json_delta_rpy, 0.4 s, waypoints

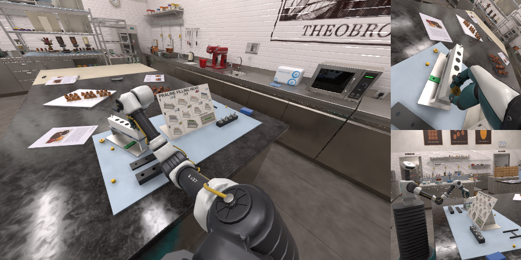R 609 -404 167, 1 1 -100, 98 -18 1, 16, tips 15 30 124, 24 57 125, 6 66 126, -10 40 60, -21 39 54. Base. Head -58 34. Camera 60 -79 563, 41 -70 -58, -85 -53 3

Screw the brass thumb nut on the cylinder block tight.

{"arm": {"position": {"x": -2.4, "y": -1.6, "z": -1.4}, "rotation": {"roll": -0.7, "pitch": 0.5, "yaw": -49.7}, "grip": 0.02, "thumb": {"thumb_x": 2.0, "thumb_y": 16.2, "thumb_z": -5.1}, "index": {"index_x": -2.3, "index_y": -10.7, "index_z": -4.3}, "middle": {"middle_x": -0.8, "middle_y": -15.2, "middle_z": -6.1}, "ring": {"ring_x": 0.0, "ring_y": 1.0, "ring_z": -3.4}, "little": {"little_x": -0.1, "little_y": 1.1, "little_z": -2.3}}, "base": {"forward": 0.1, "left": -0.1, "turn_left": 0.0}}
